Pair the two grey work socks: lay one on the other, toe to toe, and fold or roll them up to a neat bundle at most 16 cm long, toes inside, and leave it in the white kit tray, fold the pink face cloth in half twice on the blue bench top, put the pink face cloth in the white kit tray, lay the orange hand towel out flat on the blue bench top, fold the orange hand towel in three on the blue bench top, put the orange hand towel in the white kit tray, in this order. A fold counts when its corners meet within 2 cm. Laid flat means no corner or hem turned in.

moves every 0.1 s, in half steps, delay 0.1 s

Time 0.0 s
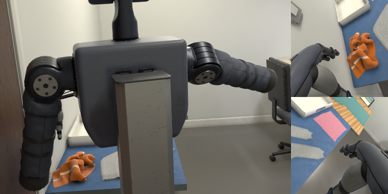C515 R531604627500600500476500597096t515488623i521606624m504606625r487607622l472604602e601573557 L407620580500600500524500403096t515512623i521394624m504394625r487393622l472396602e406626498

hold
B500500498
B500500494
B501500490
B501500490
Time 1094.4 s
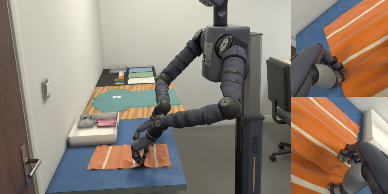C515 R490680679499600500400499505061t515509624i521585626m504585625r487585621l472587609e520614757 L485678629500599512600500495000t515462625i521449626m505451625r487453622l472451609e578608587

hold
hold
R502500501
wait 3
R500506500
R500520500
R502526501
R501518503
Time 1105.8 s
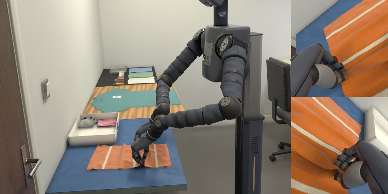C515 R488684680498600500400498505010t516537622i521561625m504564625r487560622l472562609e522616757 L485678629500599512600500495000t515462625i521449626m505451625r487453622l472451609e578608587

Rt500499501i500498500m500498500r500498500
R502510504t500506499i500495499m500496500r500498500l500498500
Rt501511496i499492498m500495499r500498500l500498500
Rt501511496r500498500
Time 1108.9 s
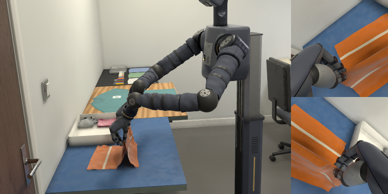C515 R464654681515599500401515506000t516542623i521556625m504555624r487551622l472553609e510600757 L461653630515598512599486494000t515462625i521449626m504451625r487453622l472451609e553599594

Rt501512496
Rr500499500
Rm500497499
Rt500513495i498490496l500499500
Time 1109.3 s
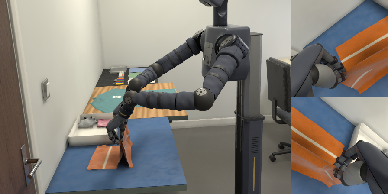C515 R463653681515599499401515506000t517542623i522556626m505555624r487551622l472553609e509599757 L460652630515598512599486494000t515462625i521449626m504451625r487453622l472451609e552599595

hold
R500502500r500499500
R500502500m500496499
Ri500489496
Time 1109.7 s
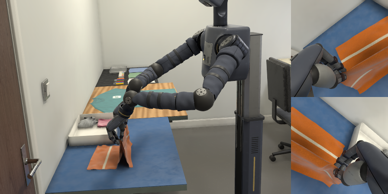C515 R463654681515599499401515506000t516542623i521556626m504554625r487550622l472552609e509599757 L460652630515598512599486494000t515462625i521449626m504451625r487453622l472451609e552599595

R500500500
Rl501499500
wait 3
L500498500
R500498500
Re497504501 L500498500e499502495
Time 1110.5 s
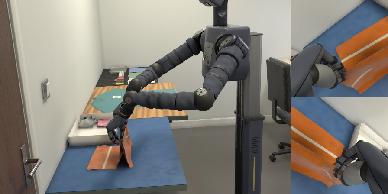C515 R463654681515599499401515506000t516542623i522556626m504554625r487550622l473551609e509599757 L460652630515598512599486495000t515462625i521449626m504451625r487453622l472451609e552599595

Re495510501 L500498500e497508494
Re494516503 Le499516495
Re494518503 Le497520494
Re492520502 Le497522494
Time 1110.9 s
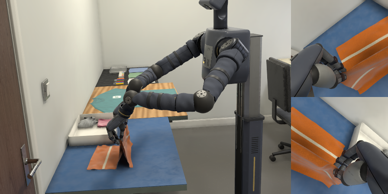C515 R463654681515599499401515506000t516542623i522556626m504554625r487550622l473551609e508602757 L460652630515598512599486495000t515462625i521449626m504451625r487453622l472451609e552602593

Re492522502 Le497524494
Re493524500 Le497524494
Re493522500 Le496524495
Re493520500 Le496524495
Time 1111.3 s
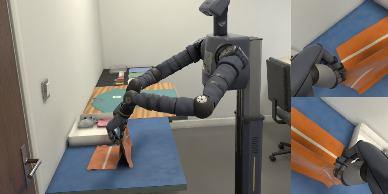C515 R463654681515599499401515506000t516542623i522556626m504554625r487550622l473551609e506607757 L460652630515598512599486495000t515462625i521449626m504451625r487453622l472451609e551608592

R502500501501500498500e493522500 Le494524494
Re491522499 Le494524494
Re494518499 L500500500e495520497
Re496514500 Le497516498
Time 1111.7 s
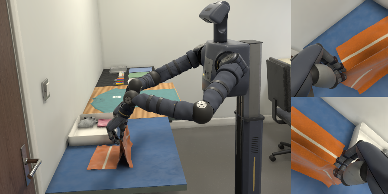C515 R463654681515599500401515506000t516542623i522556626m504554625r487550622l473551609e505612757 L460652630515598512599486495000t515462625i521449626m504451625r487453622l472451609e550613591

R500500500e496512500 Le497512498
Re498510499
hold
hold
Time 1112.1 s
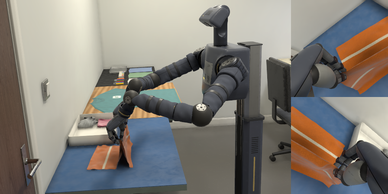C515 R463654681515599500401515506000t516542623i522556626m504554625r487550622l473551609e504614757 L460652630515598512599486495000t515462625i521449626m504451625r487453622l472451609e550614591

hold
hold
B505500500
B518500500
L497504501 B532500500
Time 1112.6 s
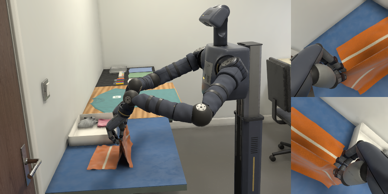C515 R461653681515599500401515505000t516542623i522556626m504554625r487549622l473551609e501614756 L458651630514598512599486495000t515462625i521449626m504451625r487453622l472451609e547614590

B538500500
B534500499
B521500499
hold
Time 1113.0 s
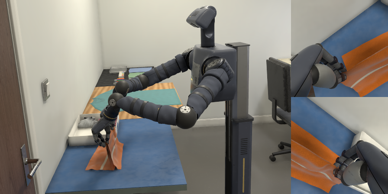C515 R444655678516599500402516506000t516542623i522556626m504554625r487549622l473551609e487614755 L441654627516598512599485495000t515462625i521449626m504451625r487453622l472451609e533615588

hold
hold
hold
hold
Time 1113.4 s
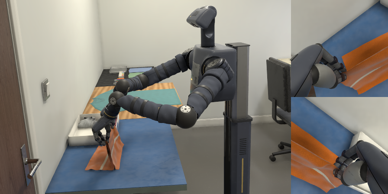C515 R448653679514599500401514506000t516542623i522556626m504554625r487549622l473551609e487614755 L446651628514598512599487495000t515462625i521449626m504451625r487453622l472451609e533614588

hold
hold
hold
hold
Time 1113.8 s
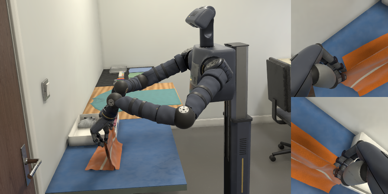C515 R446654679516599500401516506000t516542623i522556626m504554625r487549622l473551609e487614755 L443653628515598512599486495000t515462625i521449626m504451625r487453622l472451609e533615588

hold
hold
hold
hold
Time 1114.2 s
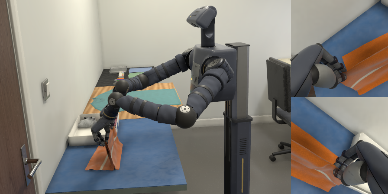C515 R446654679515599500401515506000t516542623i522556626m504554625r487549622l473551609e487614755 L443653628515598512599486495000t515462625i521449626m504451625r487453622l472451609e533615588

hold
hold
hold
hold
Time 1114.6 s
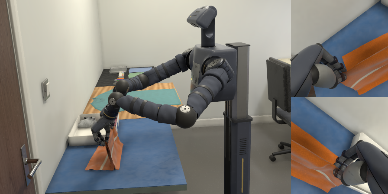C515 R446654679515599500401515506000t516542623i522556626m504554625r487549622l473551609e487614755 L444652628515598512599486495000t515462625i521449626m504451625r487453622l472451609e533615588

R489510503500502496500 L486512504500502496500
R479518504500504493500 L472524504499504490500
R472526504498504492500 L464530507497504489500
R469528505497504489500 L462532506499504490500
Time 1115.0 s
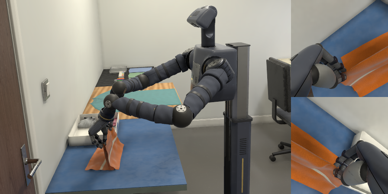C515 R442657679520598499402520508000t516542623i522556626m504554625r487549622l473551609e488614753 L439657628521597511598480493000t515462625i521449626m504451625r487453622l472451609e527615593

R472528504499502490500 L465534505499502490500
R475528504500502493500 L467532504498502492500
R476530502499502495500 L472530504499502495500
R476530502498502496500 L472530504499502497500
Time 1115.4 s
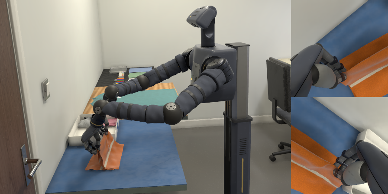C515 R437664680527596498404527509000t516542623i522556626m504554625r487549622l473551609e488615749 L432664629528596510596473491000t515462625i521449626m504451625r487453622l472451609e519614602

R476530505499502497500 L473530503499502497500
R479526504500502496500 L477528503498502496500
R488516500 L487518502
hold
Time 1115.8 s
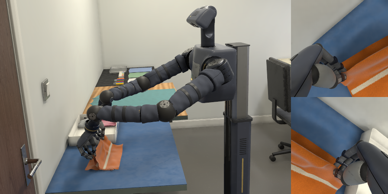C515 R432670681530595497405530510000t516542623i522556626m504554625r487549622l473551609e489615746 L427670630530595509595471489000t515462625i521449626m504451626r487453622l472451609e514614610

hold
hold
hold
hold
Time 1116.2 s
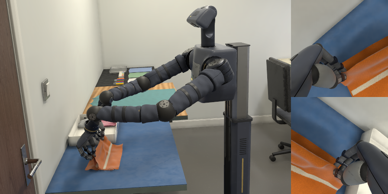C515 R433670681529596497405529510000t516542623i522556626m504554625r487549622l473551609e489615746 L427670630530595509595471490000t515462625i521449626m504451626r487453622l472451609e514614610

hold
R500498500
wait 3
L499498502
Le498512511
Le499522518
